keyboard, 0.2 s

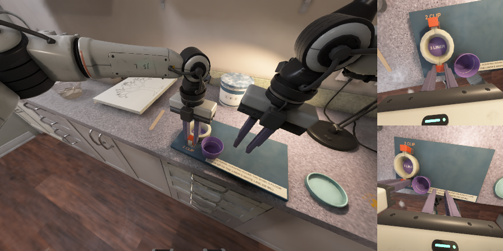R 159 299 219, -12 99 7, 88 14 -46, 26. L 11 361 296, 0 100 1, 88 0 -47, 24. Base. Head 0 45. Camera 415, 0 71 71, 100 0 0

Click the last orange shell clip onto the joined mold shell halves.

L> f4 x24
